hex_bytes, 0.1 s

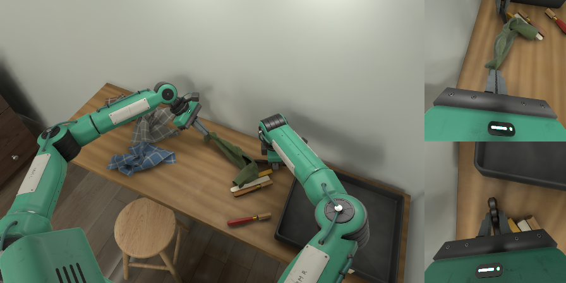R 235 906 572, 20 98 -2, -9 0 -100, 18. L -26 853 681, 64 74 -23, -42 9 -90, 2. Base. Camera 927, 0 80 60, 100 0 0

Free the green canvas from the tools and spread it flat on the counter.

800800800800800800FF8800800800800800800FFF800800800
